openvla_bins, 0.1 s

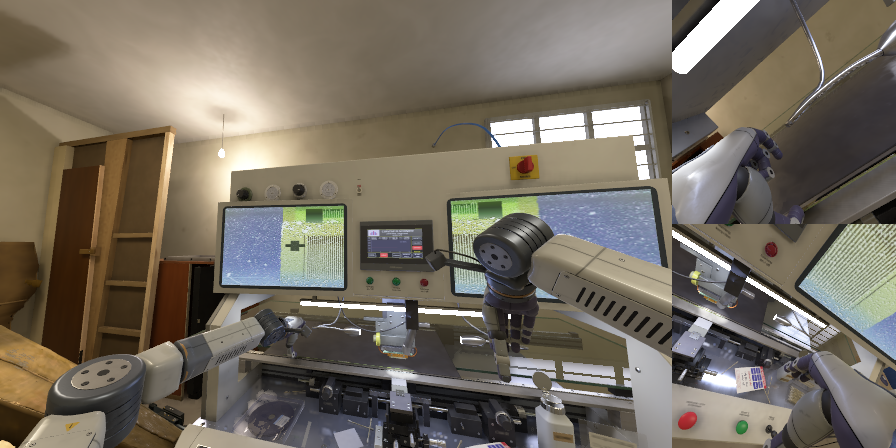R 287 231 390, 0 100 -10, 52 8 85, 96, tips 15 -12 123, 21 106 124, 4 106 125, -13 107 122, -28 104 102. L -126 409 766, 11 91 40, -21 41 -89, 42, tips 15 -7 117, 15 -85 118, 6 -43 75, -10 -40 66, -21 -39 60. Base. Camera 377, 0 -100 10

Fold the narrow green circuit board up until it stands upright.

128 128 128 128 128 128 255 128 128 128 128 128 128 128 128 128 128 128 128 128 128 128 129 127 131 128 128 128 105 128 129 128 128 128 128 128 128 128 128 128 128 128 128 128 128 128 128
